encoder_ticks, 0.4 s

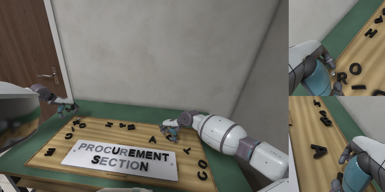R joints 91 75 -81 103 89 -45 -11, 686 -400 49, 0 0 -100, 80 59 0, 28, tips 24 24 134, 24 92 136, 9 54 92. L joints 102 57 -85 93 84 -52 2, 802 287 116, 0 0 -100, -83 56 0, 23, tips 24 -28 134, 25 -88 135, 9 -54 93. Torso joints 497. Base. Camera 28 -204 689, 89 -4 -46, -2 -100 5
3085,2899,1125,3224,3063,1538,1925,28,24,24,134,24,92,136,9,54,92,3213,2701,1086,3108,3003,1458,2075,23,24,-28,134,25,-88,135,9,-54,93,497,0,0,2048

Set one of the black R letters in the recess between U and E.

3065,2876,1135,3155,3155,1532,1766,29,24,25,134,24,92,135,9,54,92,3213,2702,1086,3108,3003,1458,2075,23,24,-27,134,25,-88,135,9,-55,92,497,0,0,2048
